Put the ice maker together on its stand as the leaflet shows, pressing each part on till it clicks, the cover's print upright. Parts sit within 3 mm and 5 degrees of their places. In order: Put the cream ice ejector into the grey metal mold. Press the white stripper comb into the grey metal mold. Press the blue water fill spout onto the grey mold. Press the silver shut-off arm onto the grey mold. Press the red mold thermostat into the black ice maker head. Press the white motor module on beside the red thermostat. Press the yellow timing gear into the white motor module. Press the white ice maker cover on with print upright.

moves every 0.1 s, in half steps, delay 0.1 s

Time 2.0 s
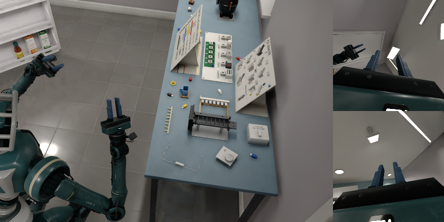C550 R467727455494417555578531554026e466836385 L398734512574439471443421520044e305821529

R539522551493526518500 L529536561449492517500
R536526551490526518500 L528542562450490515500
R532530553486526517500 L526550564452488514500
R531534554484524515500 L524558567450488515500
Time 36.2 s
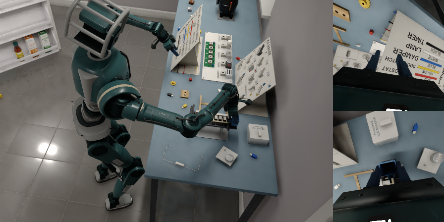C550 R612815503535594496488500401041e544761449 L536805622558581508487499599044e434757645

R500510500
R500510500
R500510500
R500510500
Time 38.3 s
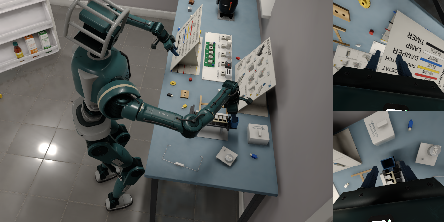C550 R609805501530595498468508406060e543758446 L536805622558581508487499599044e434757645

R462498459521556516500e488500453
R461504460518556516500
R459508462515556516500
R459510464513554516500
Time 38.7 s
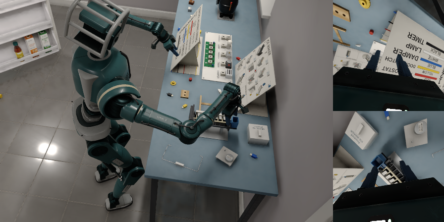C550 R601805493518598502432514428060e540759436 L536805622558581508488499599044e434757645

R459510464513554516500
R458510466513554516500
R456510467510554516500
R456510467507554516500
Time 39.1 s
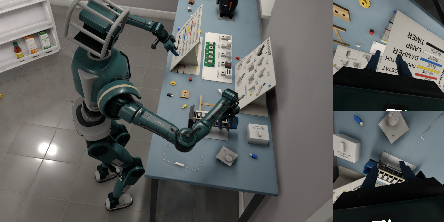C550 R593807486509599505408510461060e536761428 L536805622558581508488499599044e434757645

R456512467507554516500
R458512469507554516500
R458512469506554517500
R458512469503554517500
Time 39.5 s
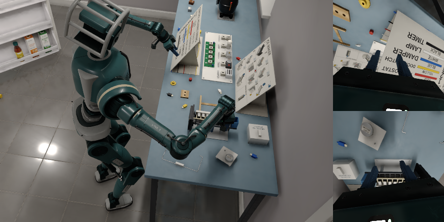C550 R585809480501600508400502495060e532762422 L536805622558581508488499599044e434757645

R455512469500554517500
R455512469500554517500
R454512467500556517500
R454514467497556517500e472482463
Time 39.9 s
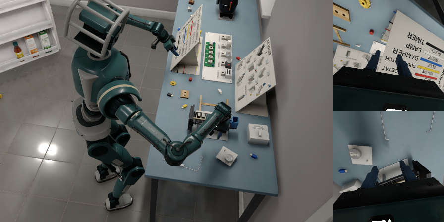C550 R575811473493599510406490534060e527762414 L536805622558581508487499599044e434757645

R454514467497556517500e471482464 Le501492501
R452512469496556518500
R452514469493556518500
R451516467493558518500
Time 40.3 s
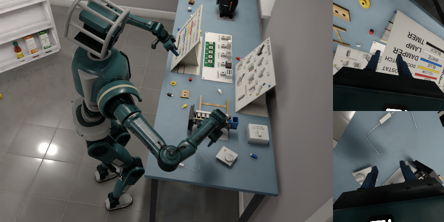C550 R564814466484598512433480572060e519759405 L536805622558581508488499599044e434756645

R451516467490558518500
R449516466489558520500
R448518467489558520500
R448520467486558520500
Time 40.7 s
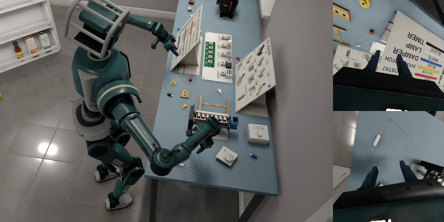C550 R554817459477596513472480594060e511755399 L536805622558581508488499599044e434756645

R452522469484554518500
R455522471484550518500
R461524477484546515500
R468524481486540514500
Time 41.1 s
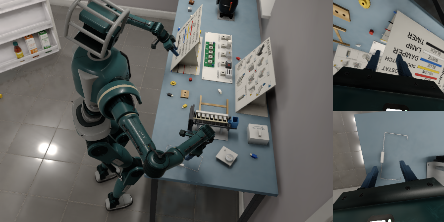C550 R544822452469594513512490599060e507751396 L536805622558581508487499599044e434756645

R480522486489532511500
R487522490491524508500
R493514496496514504500
R497504500499504501500
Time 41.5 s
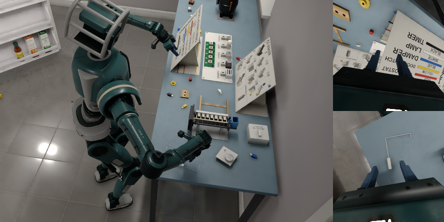C550 R540827450465593513533499594060e506751395 L536805622558581508487499599044e434756645

hold
R501500501
R500504500500500500476
R497522503
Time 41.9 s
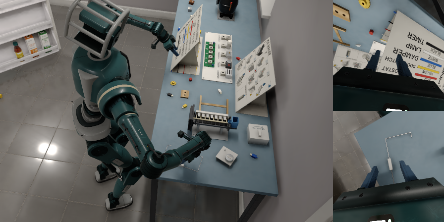C550 R539827450465593513534500594060e506751395 L536805622558581508487499599044e434756645

R493542504
R493554504500502500500
R494552503
R497546503
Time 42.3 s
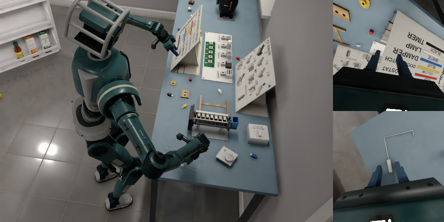C550 R538836451465593513535500594036e507754397 L536805622558581508487499599044e434756645

R499540501
R499532501
R500522500
R500512500
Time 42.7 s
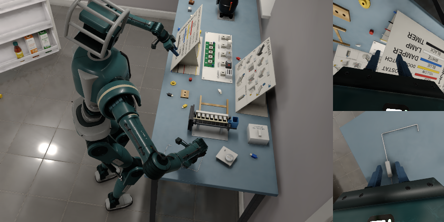C550 R538843451465593514535500594036e509757398 L536805622558581508487499599044e434756645

hold
hold
hold
R500498500500500500464
hold
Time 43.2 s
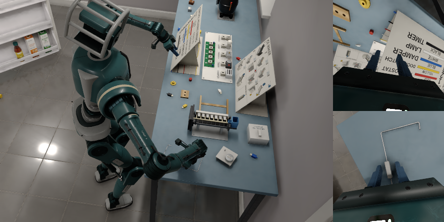C550 R538844451465593513535500594036e509758398 L536805622558581508487499599044e434756645

hold
hold
hold
hold
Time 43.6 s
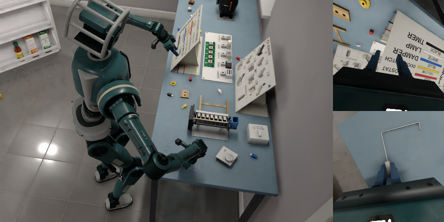C550 R538844451465593513535500594011e509758398 L536805622558581508487499599044e434756645

hold
hold
R500488500
R501464499501496499500
R504444499504482496500
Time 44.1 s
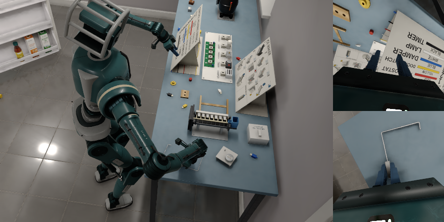C550 R538841451465593513534499594011e508756397 L536805622558581508487499599044e434756645

R506436497510460490500
R511434500516444487500
R517434500517440486500
R524436507516438485500
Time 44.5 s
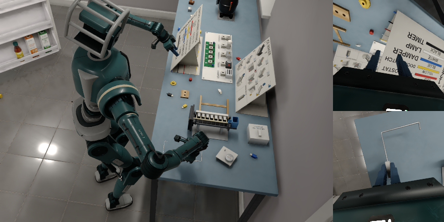C550 R540827451469595511499488599011e506751395 L536805622558581508487499599044e434756645

R528438517514436486500
R534440529513432485500
R537444537513430485500
R538450544511430483500e537518526
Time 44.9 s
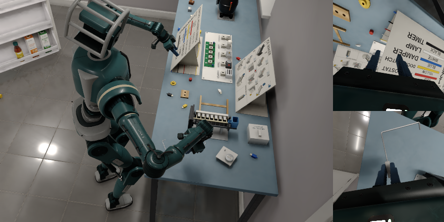C550 R546816455475597508457482589011e508751396 L536805622558581508487499599044e434756645

R541454550511430483500e542518531
R543460555509428483500e546518536
R542466560506428483500e551526546
R541470561504430482500e549522547
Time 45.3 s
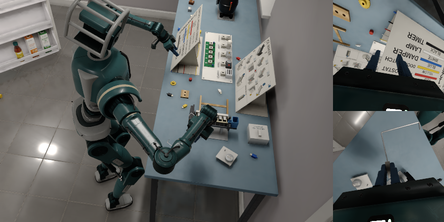C550 R555807466484599504417484554011e516755403 L536805622558581508487499599044e434756645

R539474562503432483500
R539478562502432484500
R538482561502434484500
R536486562499436484500
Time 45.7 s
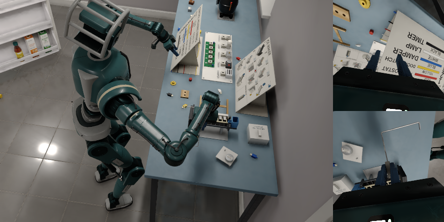C550 R563802479494600501400494506011e527760413 L536805622558581508487499599044e434756645

R536486562497436483500
R536488565494436483500
R536492562493438484500
R534494562493438484500
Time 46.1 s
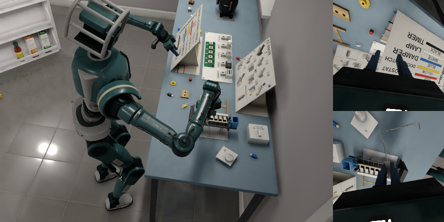C550 R571799492506600499408505461011e535761425 L536805622558581508487499599044e434756645

R534496562492440483500
R532498564489440483500
R533500565487440484500
R534504562486442486500
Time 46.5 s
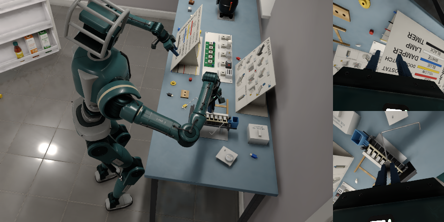C550 R578799507520598497439510421011e541760440 L536805622558581508487499599044e434756645

R531506560485446484500
R526510555485450484500
R524512547486456486500
R518518535489464489500
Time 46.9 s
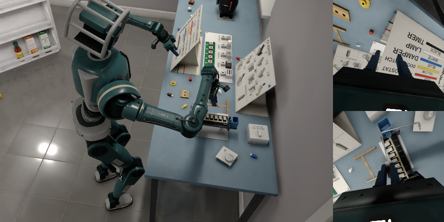C550 R584801518531595495472504404011e544760450 L536805622558581508487499599044e434756645

R514522526490470490500
R507518516493478493500
R503510509
hold
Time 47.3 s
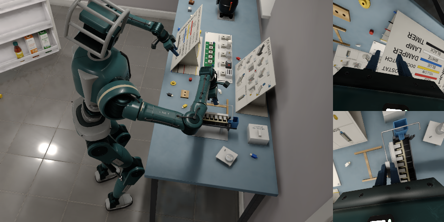C550 R586804522537593496488500401011e544760453 L536805622558581508487499599044e434756645

R500500500500500500500
hold
R499508499e501494501
R497526500499500501500
R497536500
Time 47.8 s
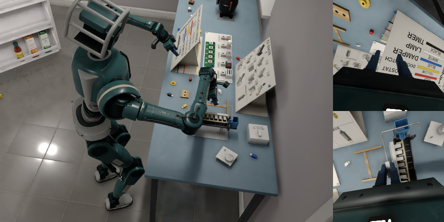C550 R586805522537593496488500401011e544760453 L536805622558581508487499599044e434756645

R496534501500500503500
R497526500
R499520499499500501500
R500516500
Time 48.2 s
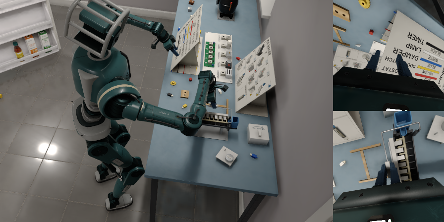C550 R586812522535593495488500401011e544762453 L536805622558581508487499599044e434756645

R500512500
R500510500
R500510500
R500510500
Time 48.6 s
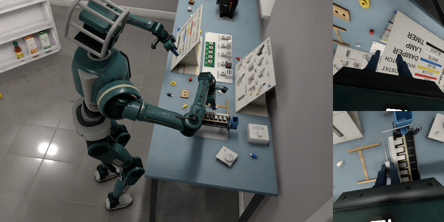C550 R586815522535593495488499401011e544764453 L536805622558581508487499599044e434756645

R500508500
R500506500
hold
R500506500
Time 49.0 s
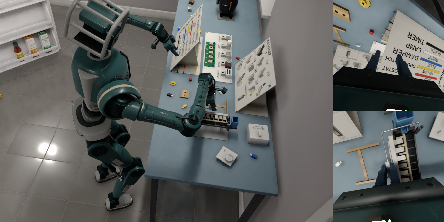C550 R586816522536593495488499401011e543764453 L536805622558581508487499599044e434756645

R500508500
R500510500
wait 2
R500504500500500500540 L502516479499502504500
R500500500500500500540 L505530456499502510500
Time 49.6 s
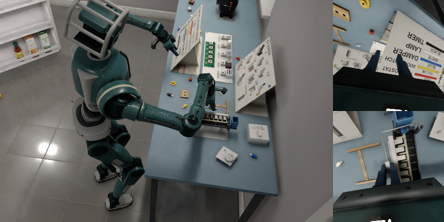C550 R586816522536593495488500401011e543764453 L536805622558581508487499599044e434756645

R501496501500500500540 L512540435498502513500
R500490500500500500540 L520542429498502516500
R496472501500500500537 L541544439497504517500
R494450500 L564542457497504517500
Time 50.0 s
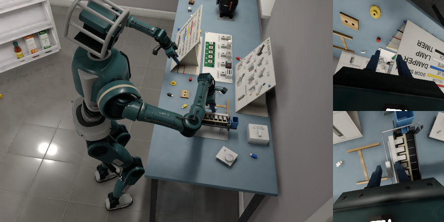C550 R585815522536593495488499401047e544764453 L539813609549587506490499599044e449761641

R496436501 L569536476497502514500
R497438500 L561530491497502511500
R499448499 L550526499497502508500
R500462500 L540524500499502507500
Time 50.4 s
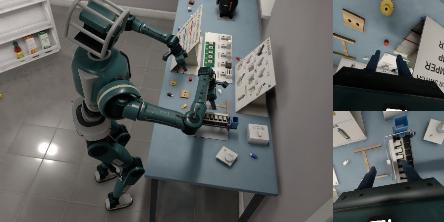C550 R585802522536593495488500401070e545758453 L553821604541591503492500600044e463764634

R500480500 L530526502500502506500
L518526502500502506500
L510516501
hold
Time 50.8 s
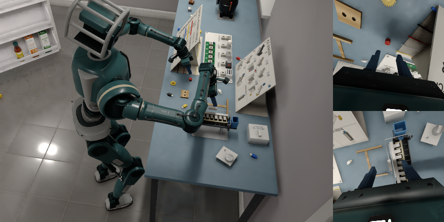C550 R585799522536593495488500401070e545757453 L558826605536593502493500600044e468766630

L500500500
hold
hold
hold
L509518497
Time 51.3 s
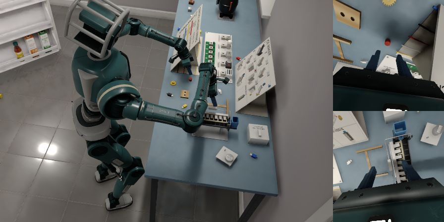C550 R585799522536593495488500401070e545757453 L558826605536593503493500600044e468766630

L514538494e516512485
L516550493e514514483
L510546496
L506542497
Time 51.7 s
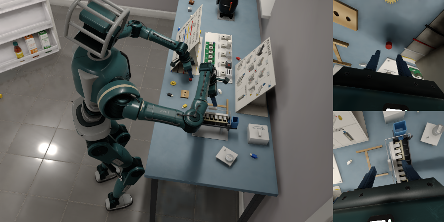C550 R585799522536593495488500401070e545757453 L561835603536593503493500600044e471769627

L503536497
L501528499
L499520501
L499510501
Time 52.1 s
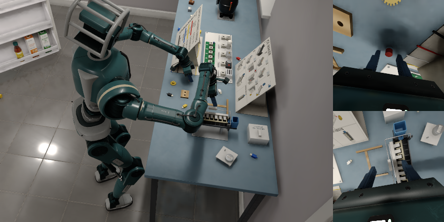C550 R585799522536593495488500401070e545757453 L561841603536593502493500600044e472772625

L500504500
hold
hold
L500500500500500500460
L500500500500500500460
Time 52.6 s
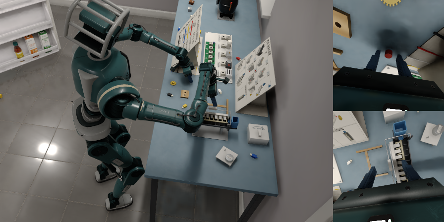C550 R585799522536593495488500401070e545757453 L561841603536593502493500600044e472772625

L500500500500500500460
L500500500500500500467
hold
hold
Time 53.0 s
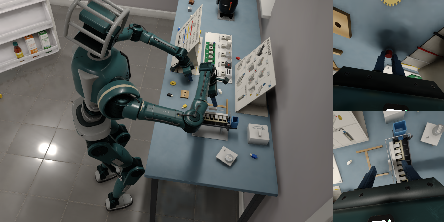C550 R585799522536593495488500401070e545757453 L561841603536593502493500600019e472772625

L500496500
L500476500503502500500
L500454500506506500500
L500444500516526502500
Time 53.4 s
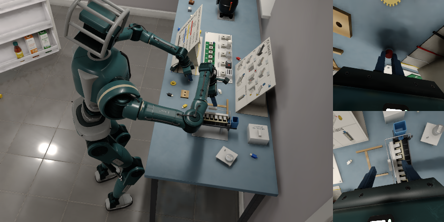C550 R585799522536593495488500401070e545757453 L561838603537593503494499600017e472770626

L496448499530546504500
L490460484538558505500
L485472467540560506500e510468501
L482482456540562503500e513472499
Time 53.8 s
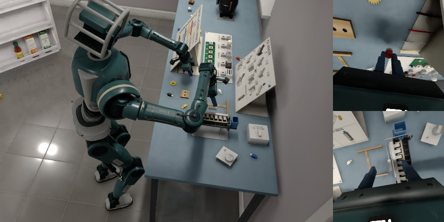C550 R585799522536593495488500401070e545757453 L560829601537592511527478594017e473764627

L483490452540562503500e513478496
L482496450540562503500e513486493
L483496449541560502500e516484490
L483498449541560502500e518484487
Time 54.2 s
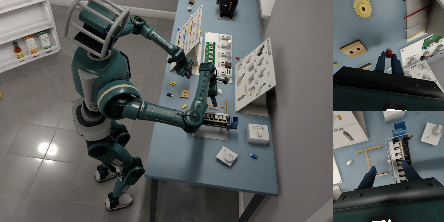C550 R585799522536593495488500401070e545757453 L556826591543588519564456563017e476759626

L485498448541562502500e520484486
L485498448542560500500e520482486
L483498446542560497500
L485500445542560497500
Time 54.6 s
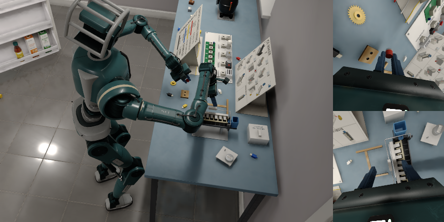C550 R585799522536593495488499401070e545758453 L552826580553581524581443514017e480756623

L486500443544560496500
L486500441545558495500
L486498441544558493500
L485500439544558490500
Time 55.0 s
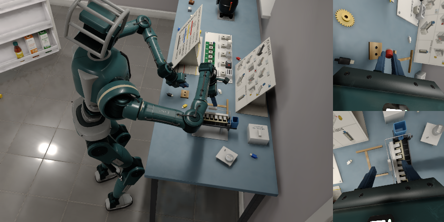C550 R585799522536593495488500401070e545757453 L550826570564573523576444467017e484754619

L486500438545558489500e530484462
L488500436547556488500e533482456
L486498435545554486500e530492454
L485500433545554483500e519514468
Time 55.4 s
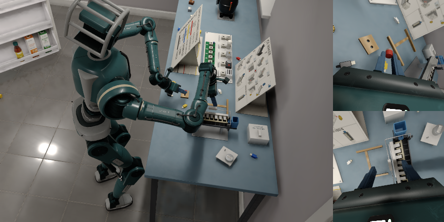C550 R585799522536593495488500401070e545757453 L546826556580559514543460419017e491751609

L485500431545554481500e506542480
L484502426545552478500e500554486
L484502421543548475500e500558480
L484506415531534480500e509550460
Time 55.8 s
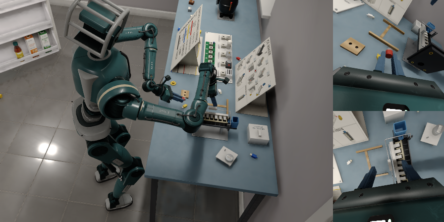C550 R585799522536593495488500401070e545757453 L543826541590544497504487401017e492761604

R501500499 L482508411517520489500e517538441
L486510415e519530434
L493512428501502499500
L505514445501502499500
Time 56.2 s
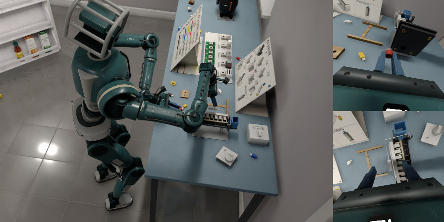C550 R585799522536593495488500401070e545757453 L540827523592538490490498401017e496768591

L512514460503506497500
L510510479
hold
hold
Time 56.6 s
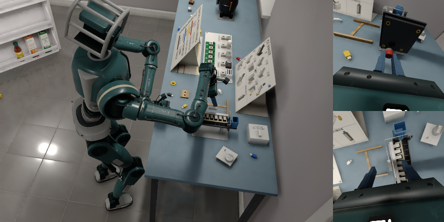C550 R585799522536593495488500401070e545757453 L541830516592536488488500401017e496770587

hold
L509498497
L518496493
L521494493501502501500
L517496494
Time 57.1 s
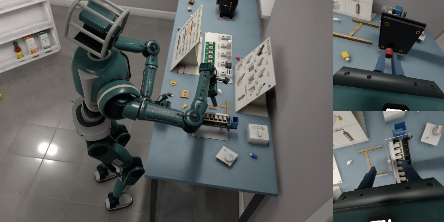C550 R585799522536593495488500401070e545757453 L544829515592536488487500401017e497770586

L516498496
L516500499
L516500499
L513500499
